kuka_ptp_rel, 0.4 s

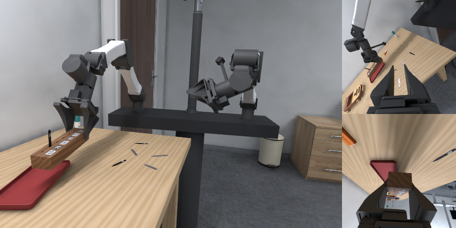R joints -4 47 61 36 88 -5, 630 -335 92, 58 0 -81, -3 100 -2, 52. L joints 16 58 34 81 28 60, 480 6 229, -19 -87 -46, -72 44 -54, 27. Camera 1254 27 315, -97 -11 -21, -12 99 4

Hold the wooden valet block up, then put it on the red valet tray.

R: PTP_REL {A1 -5.86, A2 11.34, A3 -15.09, A4 2.17, A5 -10.01, A6 -9.86}
R: GRIP(41.6)
L: PTP_REL {A1 0.00, A2 0.00, A3 -0.11, A4 0.09, A5 0.00, A6 -0.02}
